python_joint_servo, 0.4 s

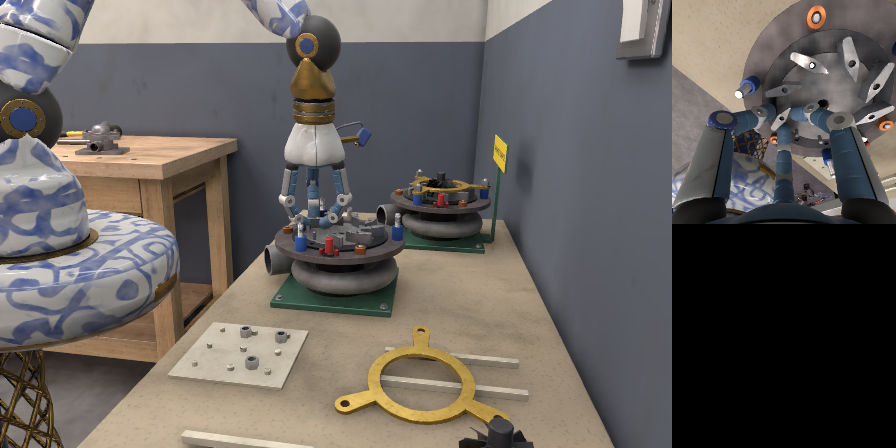R joints -54 22 -38 120 27 45 72, 413 161 104, -2 9 -100, 28 -96 -9, 19, tips 0 -19 146, 14 8 145, -14 8 145. Torso joints 523. Base. Camera 580 -574 317, -17 94 -28, 98 18 1
arm.servo_j([-0.938, 0.392, -0.663, 2.088, 0.470, 0.788, 1.258])
arm.gripper.move(0.019)
arm.move_thumb(0.000, -0.019, 0.146)
arm.move_index(0.014, 0.008, 0.145)
arm.move_middle(-0.014, 0.008, 0.145)
torso.move(0.523)
base.move(0.000, 0.000, 0.000)

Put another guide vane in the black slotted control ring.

arm.servo_j([-1.014, 0.311, -0.684, 2.009, 0.362, 0.915, 1.338])
arm.gripper.move(0.024)
arm.move_thumb(0.000, -0.020, 0.145)
arm.move_index(0.017, 0.011, 0.146)
arm.move_middle(-0.017, 0.010, 0.146)
